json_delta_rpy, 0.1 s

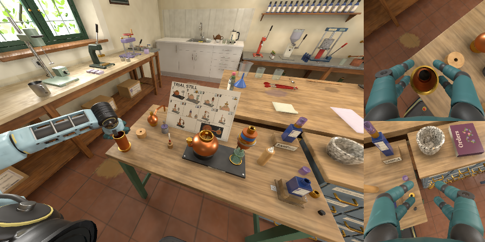R 449 -538 228, 54 -19 -82, -34 -94 0, 39, tips 19 -28 131, 19 28 131, -19 28 131, -19 -28 131. L 463 465 129, 34 37 -87, 72 -69 -1, 35, tips 19 24 131, 19 -27 132, -19 -36 131, -19 37 131. Base. Head 16 41. Camera 133 23 588, 72 21 -66, 27 -96 0

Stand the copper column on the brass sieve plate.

{"left": {"grip": 0.22, "thumb": {"thumb_x": 0.0, "thumb_y": -1.9, "thumb_z": 0.0}, "index": {"index_x": 0.0, "index_y": 1.7, "index_z": 0.0}}}
